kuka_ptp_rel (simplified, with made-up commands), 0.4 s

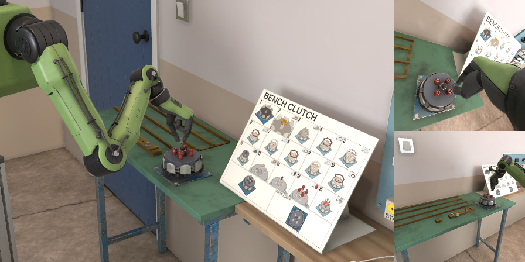R joints 2 30 130 -109 55, 422 -331 136, 0 -1 -100, 64 -77 0, 1, tips 17 36 124, 16 58 125, 7 45 63, -10 43 56. Torso joints 714. Base. Camera -763 -1397 844, 70 59 -40, 65 -76 1

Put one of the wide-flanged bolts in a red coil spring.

PTP_REL {A1 -0.40, A2 -0.05, A3 -0.68, A4 0.48, A5 0.57}
GRIP(0.0)
SET_thumb({thumb_x -2.6, thumb_y -6.9, thumb_z 2.3})
SET_index({index_x -1.8, index_y 6.7, index_z 2.1})
SET_middle({middle_x 0.0, middle_y -1.1, middle_z 1.0})
SET_ring({ring_x 0.0, ring_y 0.0, ring_z 1.1})
